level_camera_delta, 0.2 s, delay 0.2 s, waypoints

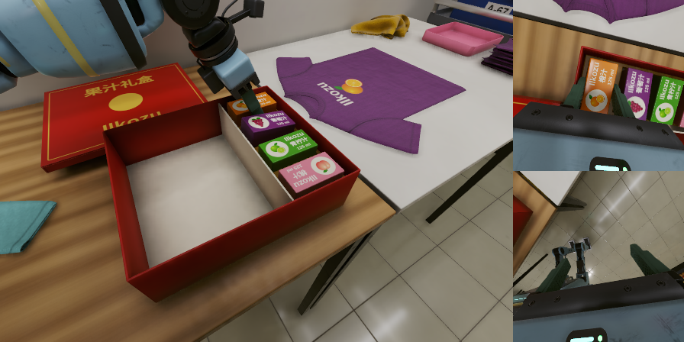R 365 97 92, 0 100 0, 100 0 -5, 110. L -11 258 394, 37 91 20, 47 0 -88, 46. Base. Head 3 49. Camera 338, 0 75 66, 100 0 0

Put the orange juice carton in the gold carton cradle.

R500500500 L500499500500502500505 B500500500
